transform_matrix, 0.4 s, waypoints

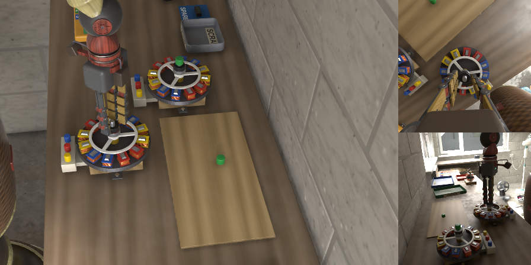R 432 -26 108, 0 0 -100, -67 -74 0, 36. Camera 356 -916 984, 21 66 -72, 96 -26 4
matrix: 0.739 -0.674 -0.001 0.432 -0.674 -0.739 -0.001 -0.026 0.000 0.001 -1.000 0.108; gripper: 0.036

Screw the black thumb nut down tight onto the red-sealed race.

matrix: 0.972 0.233 0.000 0.432 0.233 -0.972 -0.002 -0.028 -0.001 0.002 -1.000 0.108
